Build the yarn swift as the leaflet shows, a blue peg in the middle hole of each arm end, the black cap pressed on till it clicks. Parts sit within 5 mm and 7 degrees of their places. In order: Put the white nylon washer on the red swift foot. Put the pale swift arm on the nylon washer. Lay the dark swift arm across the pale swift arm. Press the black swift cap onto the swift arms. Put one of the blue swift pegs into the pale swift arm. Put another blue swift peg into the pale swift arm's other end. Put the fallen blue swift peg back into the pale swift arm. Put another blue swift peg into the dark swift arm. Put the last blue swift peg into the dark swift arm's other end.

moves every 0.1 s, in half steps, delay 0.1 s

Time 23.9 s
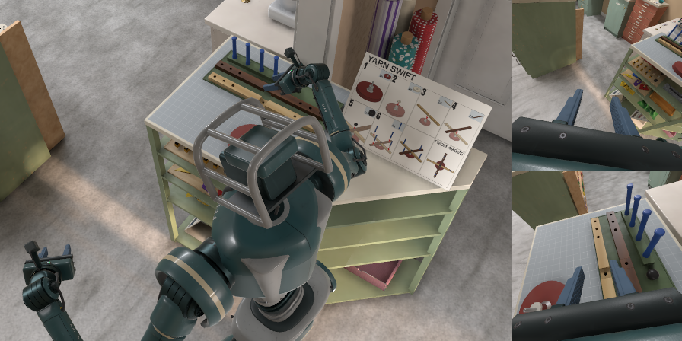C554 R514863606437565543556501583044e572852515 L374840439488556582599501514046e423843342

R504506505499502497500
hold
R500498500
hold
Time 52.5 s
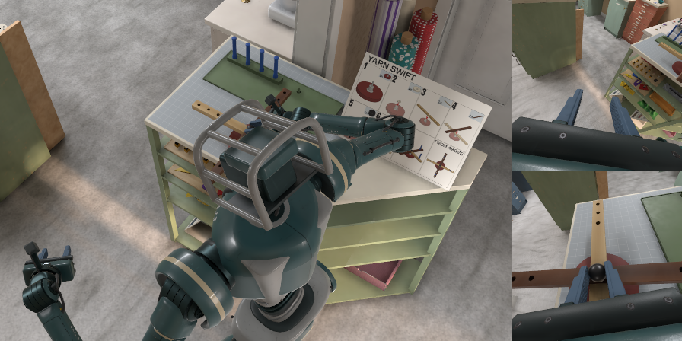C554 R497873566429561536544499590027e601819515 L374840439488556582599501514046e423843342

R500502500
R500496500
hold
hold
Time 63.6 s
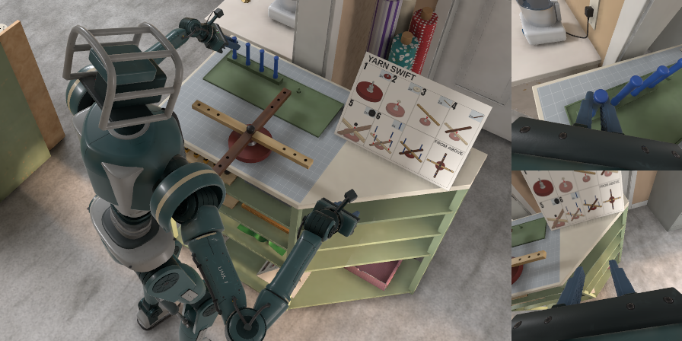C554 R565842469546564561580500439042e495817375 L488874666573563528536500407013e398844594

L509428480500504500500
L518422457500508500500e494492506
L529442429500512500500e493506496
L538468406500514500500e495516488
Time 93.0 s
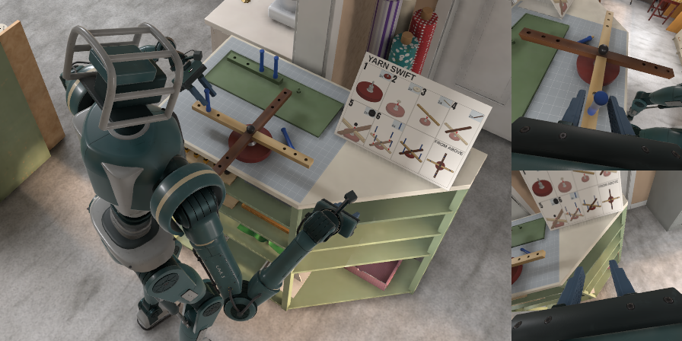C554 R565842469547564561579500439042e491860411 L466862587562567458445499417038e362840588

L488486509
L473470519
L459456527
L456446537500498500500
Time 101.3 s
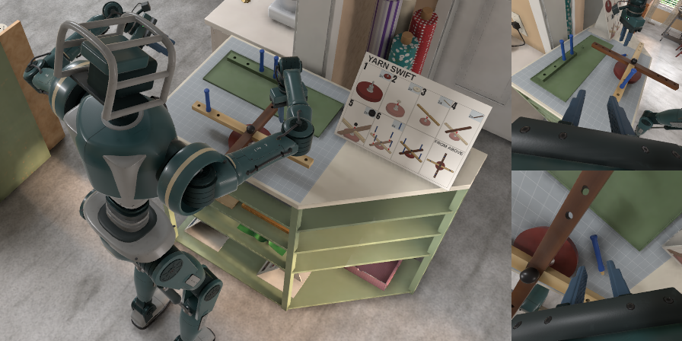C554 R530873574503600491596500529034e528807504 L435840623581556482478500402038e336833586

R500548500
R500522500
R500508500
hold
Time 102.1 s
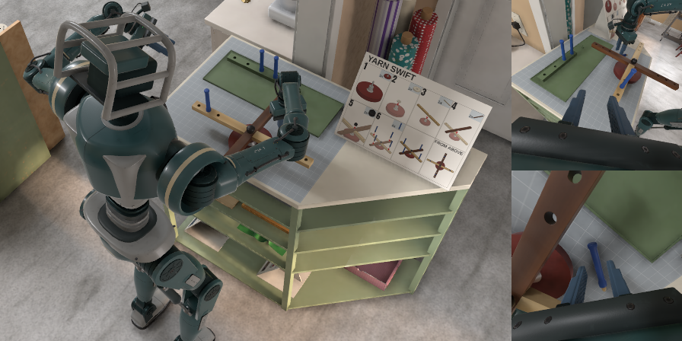C554 R530886573503600492596500529034e526813505 L434840623581556482478500402038e336833586

R500536500
R500532500
R500522500
R500512500
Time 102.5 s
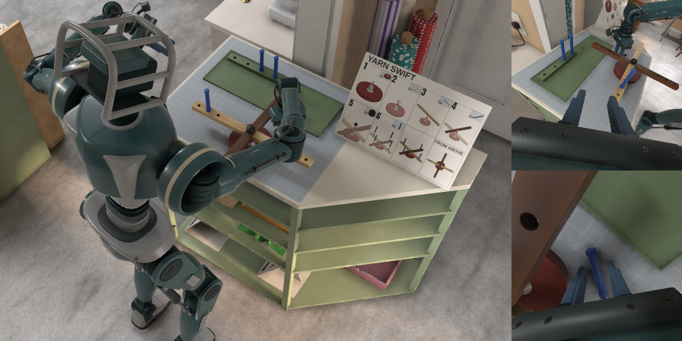C554 R530893573503600491596500529034e524817506 L435840623581556482478500402038e336833586

hold
R500500500
R500500500501500498478
R500500500
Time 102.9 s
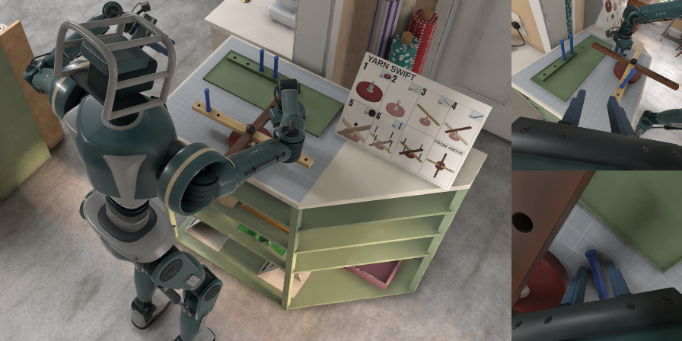C554 R530894573503600491596500529032e523817506 L435840623581556482478500402038e336833586

R500500500500500500500
hold
R500496500
R500474500
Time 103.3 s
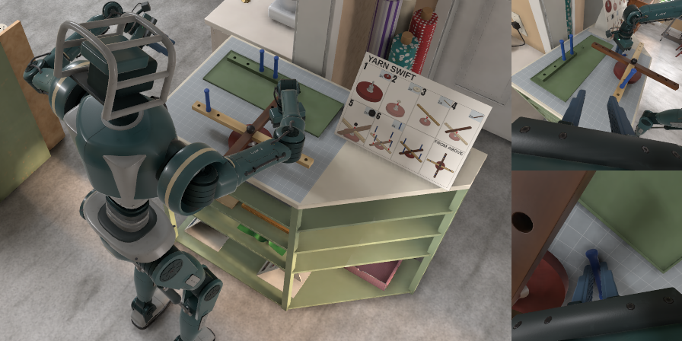C554 R530894573504600491596499529013e524817506 L435840623581556482478500402038e336833586

R500448500
R500424500
R500408500
R500398500502500501500
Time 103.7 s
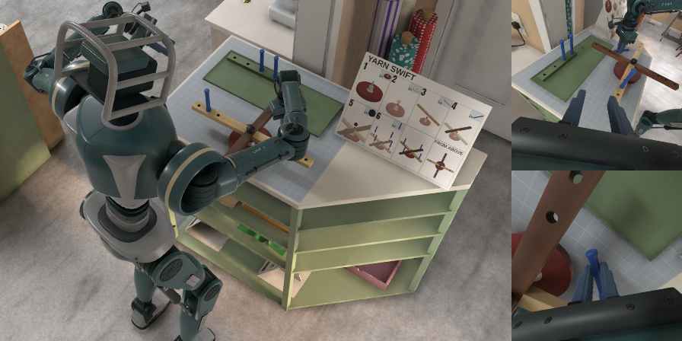C554 R530881573504600491596499529013e526813505 L435840623581556482478500402038e336833586

R502400497505498503500
R502414488515494511500
R503430483525492517500
R505454480530492520500
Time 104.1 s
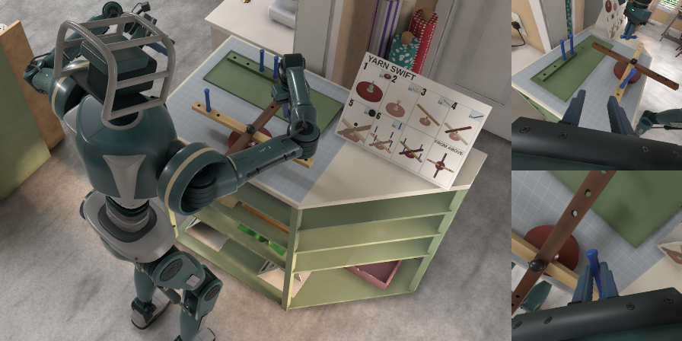C554 R530862572499600499595501532013e532803499 L434840623581556482478500402038e336833586

R503472479530490520500
R503486479530490520500
R503488479530490520500
R503488479532490521500
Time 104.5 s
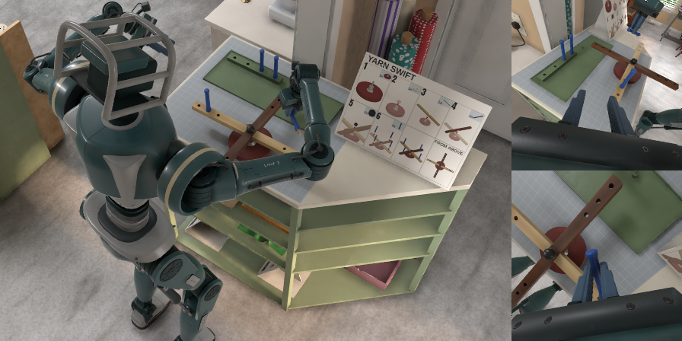C554 R531856567484596521592507539013e540804483 L434840623581556482478500402038e336833586

R501488478532490521500
R502488476530490520500
R504486477530490520500
R504486477532490521500
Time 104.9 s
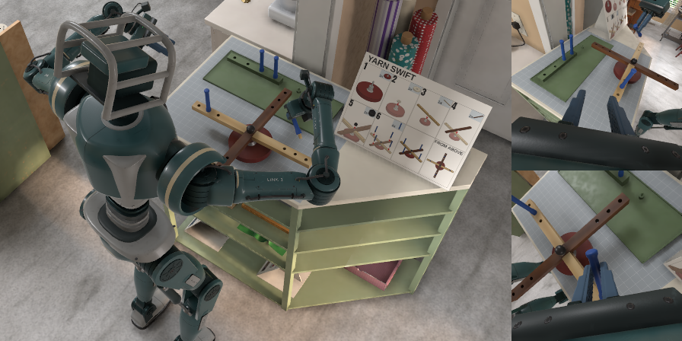C554 R531853563468586540587510548013e542809467 L434840623581556482478500402038e336833586

R502486476532490521500
R502486476530490520500
R502484476530490520500
R503484474530490520500
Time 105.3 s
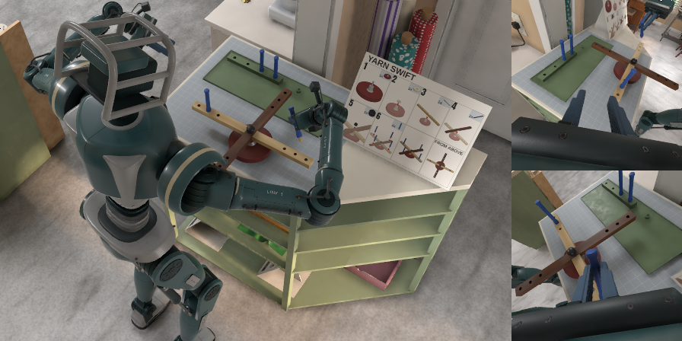C554 R531850557453569555582510557013e542814455 L434840623581556482478500402038e336833586

R505484475532490521500
R505484475532490521500
R503484474530490520500
R504482472530490520500
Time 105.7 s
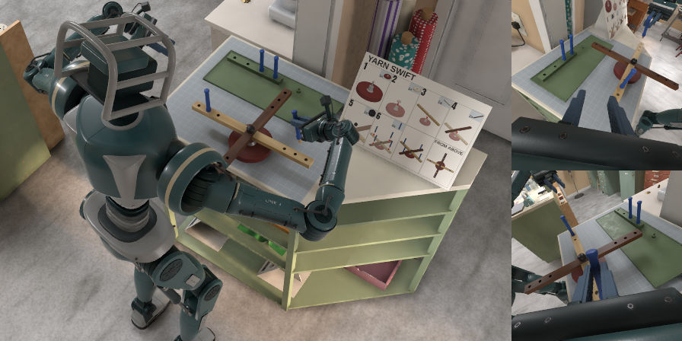C554 R532847552440547565576508565013e539819447 L435840623581556482478500402038e336833586

R503482471530490520500
R505484471532490521500
R504490472530490520500
R504512477526492515500
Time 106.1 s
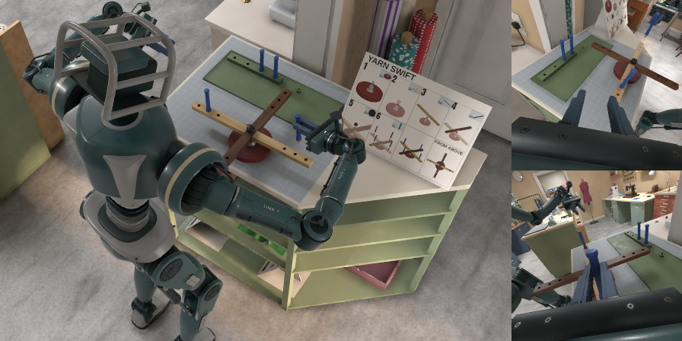C554 R533843546430522568570504571013e536825443 L434840623581556482478500402038e336833586

R501536482519494511500
R501546491509496508500
R499542497
R499526502500498500500
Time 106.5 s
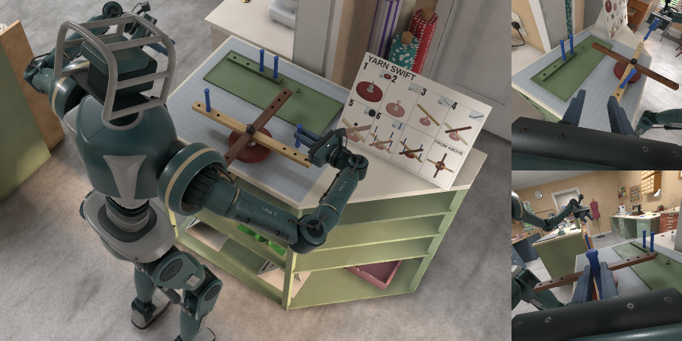C554 R534850543426508567567500574013e534831444 L435840623581556482478500402038e336833586

hold
R500500500
hold
hold
hold
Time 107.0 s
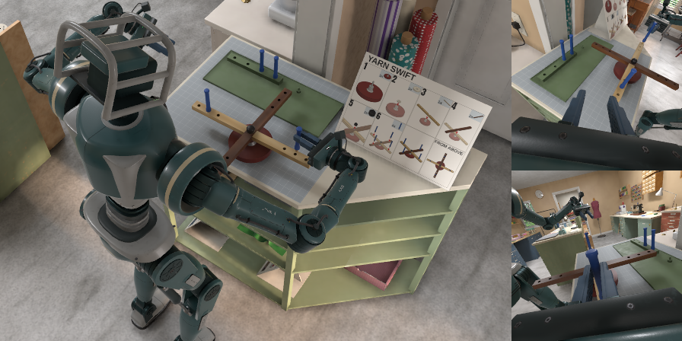C554 R533852543426509566567500575013e533833445 L434840623581556482478500402038e336833586

R497508501
R495516501
R495518501
R497514501
hold
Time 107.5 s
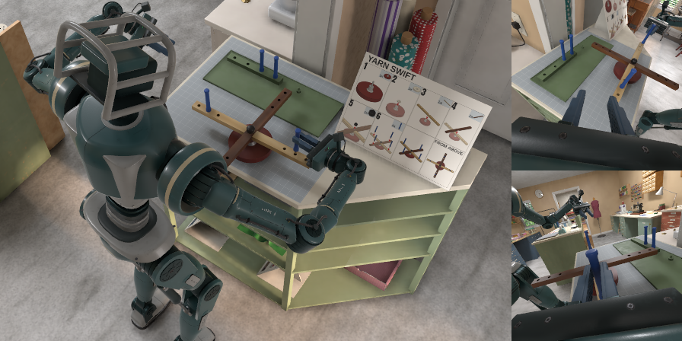C554 R533855543426509566567500575013e533834445 L435840623581556482478500402038e336833586

hold
hold
R500502500
hold
R500504500
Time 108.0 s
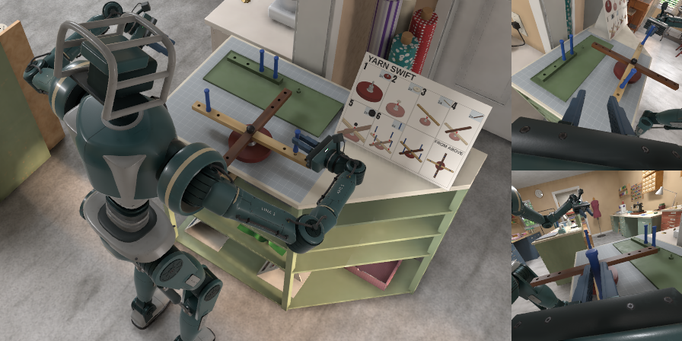C554 R533856543426509566567500575013e532834446 L434840623581556482478500402038e336833586

R499506502
R499508502
R500508500
R501508498e501496503
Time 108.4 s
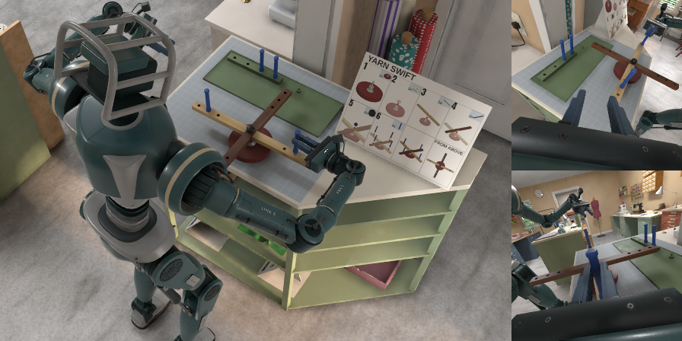C554 R532857543426509566567500575013e532835446 L434840623581556482478500402038e336833586

R500506500
hold
R500502500
hold
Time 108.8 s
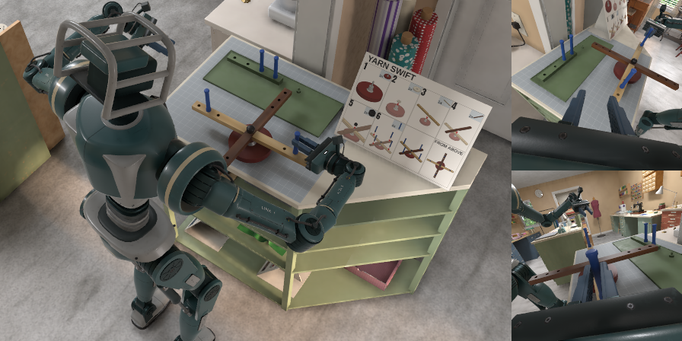C554 R532858543426509566567500575013e532834447 L434840623581556482478500402038e336832586

hold
R500502500
R500504500
R500508500
R500510500
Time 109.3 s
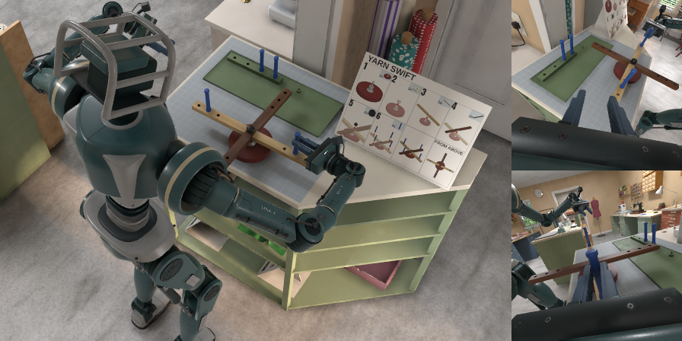C554 R533859543426509566567500575013e532834447 L434840623581556482478500402038e336832586

R500508500
R500504500
R500504500
hold
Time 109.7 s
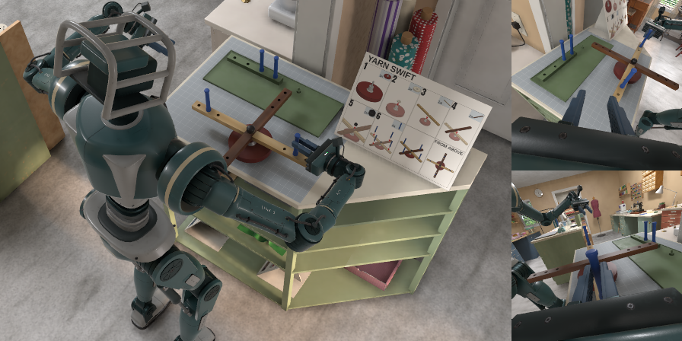C554 R533860543426509566567500575013e532835447 L435840623581556482478500402038e336832586

R500504500
hold
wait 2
R500502500
hold
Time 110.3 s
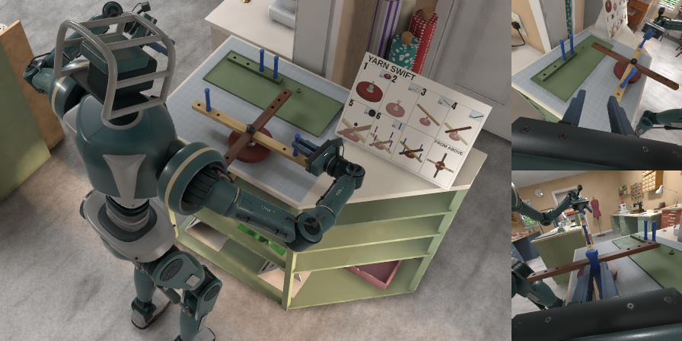C554 R533861543426509566567500575013e532835448 L434840623581556482478500402038e336832586

hold
hold
R500498500500500500525
hold
R500500500
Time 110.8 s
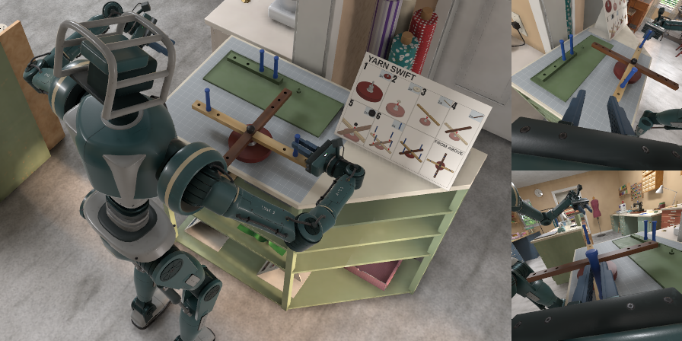C554 R533861543426509566567500575017e532835448 L434840623581556482478500402038e336832586

hold
hold
hold
R507498492 L511504504500496500496
